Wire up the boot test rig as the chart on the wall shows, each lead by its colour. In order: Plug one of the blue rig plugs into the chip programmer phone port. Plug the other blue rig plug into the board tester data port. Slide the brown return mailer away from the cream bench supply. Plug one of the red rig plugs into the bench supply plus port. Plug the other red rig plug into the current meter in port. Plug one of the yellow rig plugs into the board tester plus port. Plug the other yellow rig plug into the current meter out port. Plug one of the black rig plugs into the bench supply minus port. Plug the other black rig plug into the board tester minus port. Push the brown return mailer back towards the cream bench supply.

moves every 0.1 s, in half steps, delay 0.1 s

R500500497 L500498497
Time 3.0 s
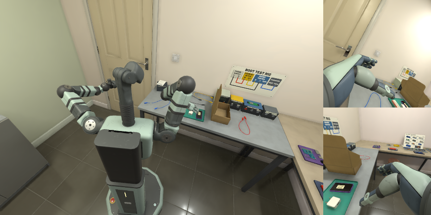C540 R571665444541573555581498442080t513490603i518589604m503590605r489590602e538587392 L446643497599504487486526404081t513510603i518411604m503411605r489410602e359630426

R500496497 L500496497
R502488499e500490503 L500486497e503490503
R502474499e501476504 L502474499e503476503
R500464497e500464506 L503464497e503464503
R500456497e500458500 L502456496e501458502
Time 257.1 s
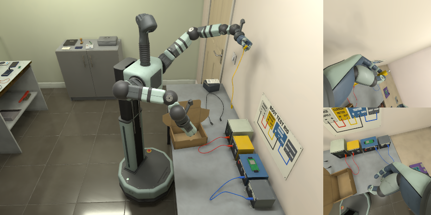C537 R532693459497566575565558451013t512522604i512559605m505536562r492534556e453638464 L620627563463501407418453533002t513472605i514451606m506463557r492465551e554638649

hold
hold
B502495495
B505486486
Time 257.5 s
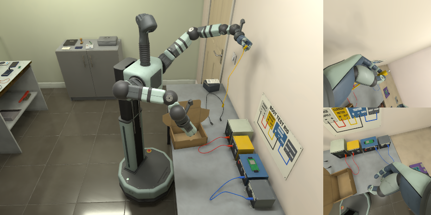C537 R532693459497566575565558451013t512522604i512559605m505536562r492534556e452638463 L620627562463501407418453533002t513472605i514451606m506463557r492465551e554638648

B509475475
B512464464
B515455454
B517447447
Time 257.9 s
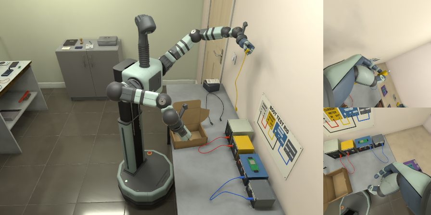C537 R520693442503567574561558445013t512522604i512559605m505536562r492534556e439638450 L617627539455500411421453539002t513472605i514451606m506463557r492465551e558637624

B519441442
B520437437
B520437436
B520436436
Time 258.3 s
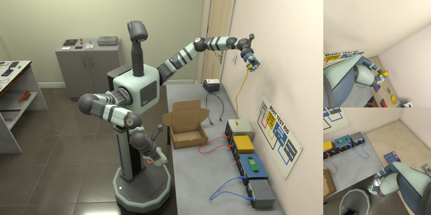C537 R489693407516566573550558436013t512522604i512559605m505536562r492534556e410638430 L601627485440501420429453552002t513472605i514451606m506463557r492465551e559638580

B519438438
B518442442
B516449448
B514457457
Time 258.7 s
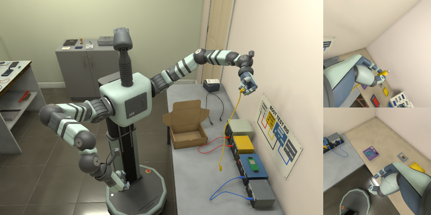C537 R452694378529566569538558428013t512522604i512559605m505536562r492534556e380638416 L576627436427501431439453564002t513472605i514451606m506463557r492465551e552638539

B511466465
B508477476
B505488488
hold
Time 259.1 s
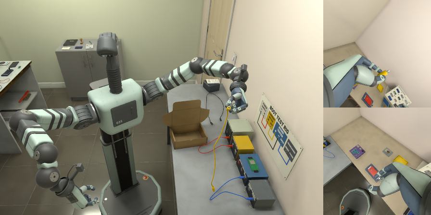C537 R431694367535566566532558425013t512522604i512559605m505536562r492534556e366638411 L560627412421501438445453569002t513472605i514451606m506463557r492465551e547638521

hold
hold
hold
hold
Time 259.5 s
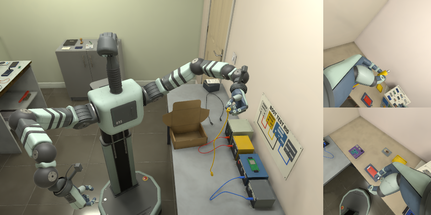C537 R433693368535567566532558425013t512522604i512559605m505536562r492534556e366638411 L562627414421500438445453569002t513472605i514451606m506463557r492465551e547638521

hold
hold
hold
hold
